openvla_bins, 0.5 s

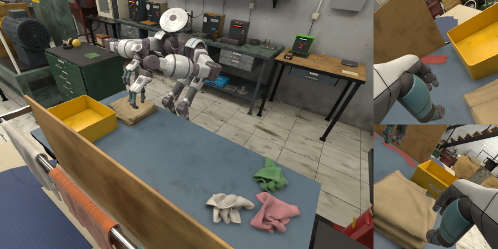R -419 -321 1479, -16 88 45, -51 32 -80, 49, tips 21 23 153, 30 93 155, 5 93 155. L -293 -132 1181, -7 78 62, 48 -52 70, 49, tips 21 -24 153, 30 -93 155, 5 -93 154. Base. Camera 825, 5 -79 -61

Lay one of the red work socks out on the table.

128 128 128 128 128 128 105 128 128 128 128 128 128 128 128 128 128 123 119 126 126 122 104 128 128 128 128 128 128 128 128 128 128 128 128
